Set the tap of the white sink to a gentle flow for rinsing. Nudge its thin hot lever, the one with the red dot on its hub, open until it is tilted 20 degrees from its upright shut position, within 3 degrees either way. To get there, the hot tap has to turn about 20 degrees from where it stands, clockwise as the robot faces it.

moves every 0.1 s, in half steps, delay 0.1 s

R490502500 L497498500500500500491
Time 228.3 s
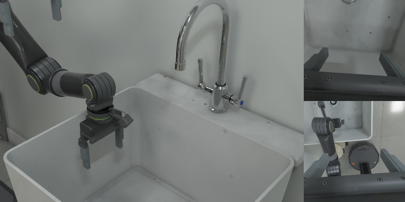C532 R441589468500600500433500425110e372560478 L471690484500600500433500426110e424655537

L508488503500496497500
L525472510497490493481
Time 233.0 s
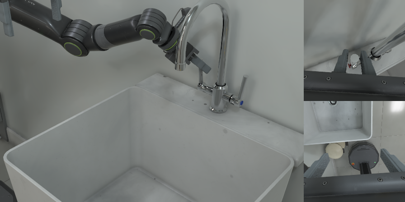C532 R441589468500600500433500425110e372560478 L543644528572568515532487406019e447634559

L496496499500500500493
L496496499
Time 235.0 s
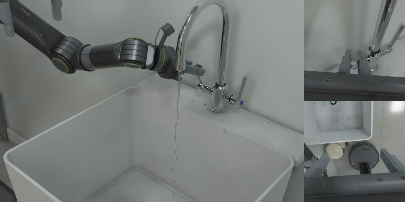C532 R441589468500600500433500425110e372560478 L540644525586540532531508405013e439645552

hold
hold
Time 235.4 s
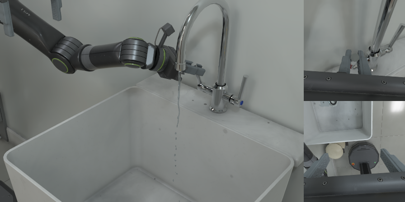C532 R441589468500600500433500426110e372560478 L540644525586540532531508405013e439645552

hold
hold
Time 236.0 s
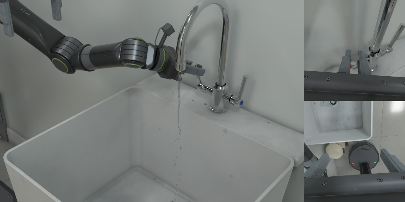C532 R441589468500600500433500425110e372560478 L540644525586540532531508405013e439645552

hold
hold
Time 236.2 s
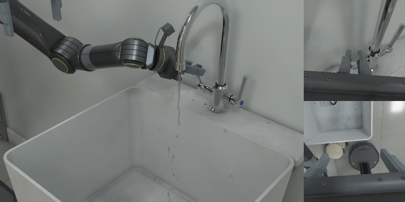C532 R441589468500600500433500425110e372560478 L540644525586540532531508405014e439645552

hold
L494498501500500500508
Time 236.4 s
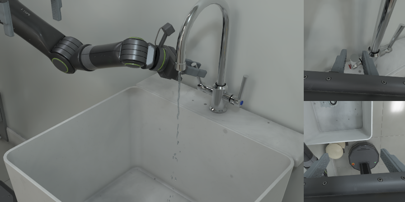C532 R441589468500600500433500425110e372560478 L540644524586540532531508405032e439645552

L482494495496500502500
L468486487491500506530
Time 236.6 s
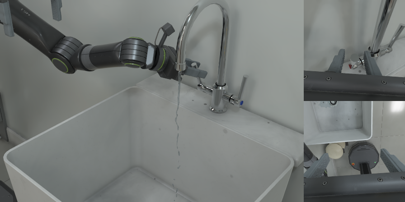C532 R441589468500600500433500425110e372560478 L539644524586540532531507405040e439645552

L447474478485500514500
L427462471479500520500
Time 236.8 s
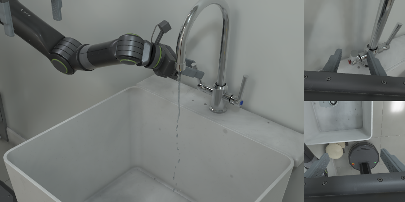C532 R441589468500600500433500425110e372560478 L535642523585544530531504405061e439646552

L418454467476500520500
L415456468475500522500
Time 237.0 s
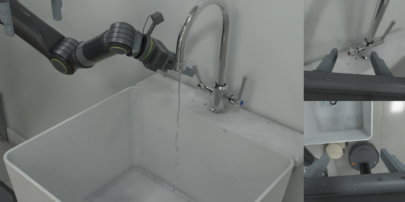C532 R441589468500600500433500425110e372560478 L527638519581553525531498405070e439645551

L431464474482500519500
L452474481488500514500
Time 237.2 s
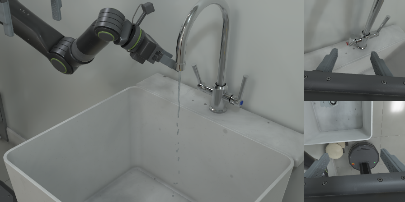C532 R441589468500600500433500425110e372560478 L518633516577561520531492405070e439644550

L475486490493500507500
L490494498
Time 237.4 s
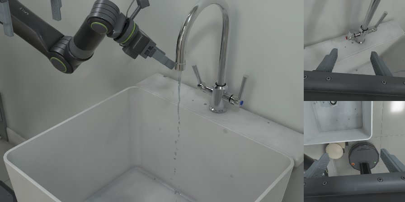C532 R441589468500600500433500425110e372560478 L515631514574565518531490405070e439643548

hold
hold
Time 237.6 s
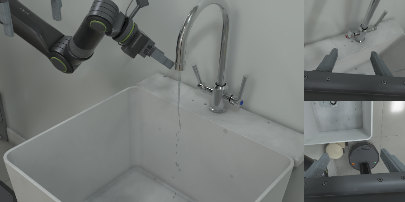C532 R441589468500600500433500425110e372560478 L514631514574565517531490406070e439643548

hold
hold
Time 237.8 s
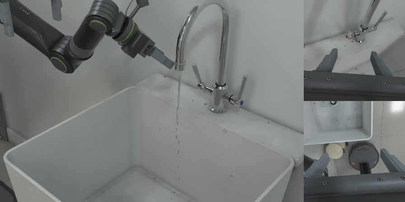C532 R441589468500600500433500425110e372560478 L514631514574565517531490406070e439643548

hold
hold
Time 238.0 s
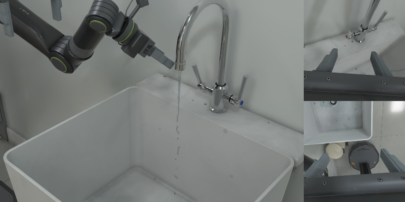C532 R441589468500600500433500425110e372560478 L514631514574565517531490406070e439643548

hold
hold
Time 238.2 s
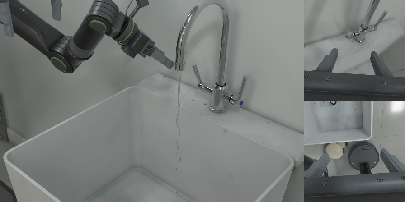C532 R441589468500600500433500425110e372560478 L514631514574565517531490406070e439643548

hold
hold
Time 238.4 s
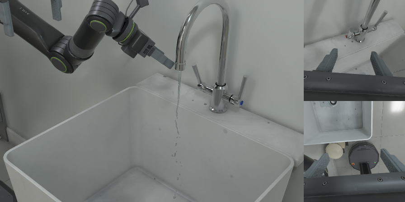C532 R441589468500600500433500425110e372560478 L514631514574565517531490406070e439643548

hold
hold
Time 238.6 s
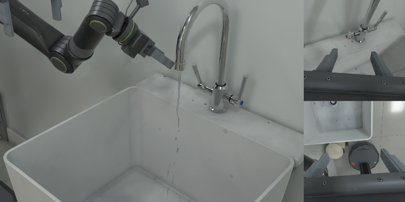C532 R441589468500600500433500425110e372560478 L514631514574565517531490406070e439643548

hold
hold
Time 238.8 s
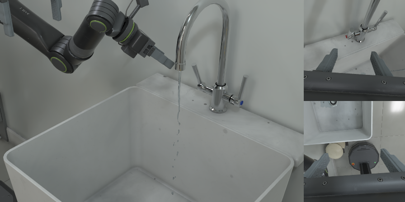C532 R441589468500600500433500425110e372560478 L514631514574565517531490406070e439643548

hold
hold
